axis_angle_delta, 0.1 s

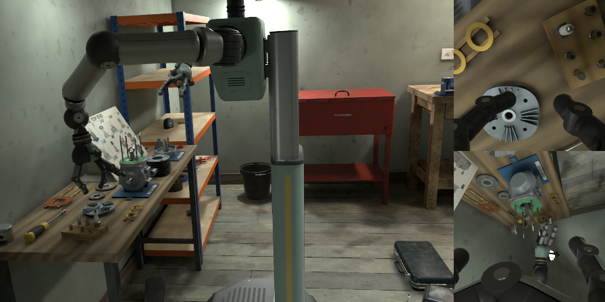R 375 -271 358, 24 67 -70, -94 34 0, 96, tips 0 -67 145, 23 -40 42, 0 47 155, -23 -40 39. L 520 292 130, -14 5 -99, 65 76 -5, 34, tips 0 32 145, 23 -102 129, 0 -20 147, -23 -103 129. Base. Camera -113 1534 596, 14 -95 -27, -99 -13 -5

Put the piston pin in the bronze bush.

right position: 0.0 0.0 0.0; gripper: 9.9; thumb: 0.0 0.1 0.0; index: 0.0 3.2 -2.0; middle: 0.0 0.4 0.0; ring: 0.0 3.5 -2.0
left position: 2.9 3.8 -2.0; rotation: 0.27 -0.16 -0.95 7.9; gripper: 2.4; thumb: 0.0 -0.9 0.0; index: 0.0 0.0 0.0; middle: 0.0 0.1 0.0; ring: 0.0 0.0 0.0
base: 0.0 0.0 0.0
